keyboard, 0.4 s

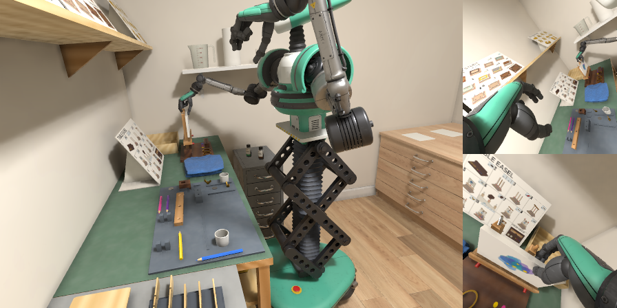R -301 300 1623, -6 100 -2, -98 -6 -16, 6, tips 15 36 124, 23 57 125, 7 57 125, -10 43 56, -21 38 54. L 42 -11 758, -37 87 33, 63 50 -59, 57, tips 15 -11 124, 23 -83 126, 6 -82 126, -10 -40 66, -21 -39 59. Base. Camera 1315, -3 34 94, 100 8 0

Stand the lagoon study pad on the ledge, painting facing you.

R> a1 f4 s1 x6
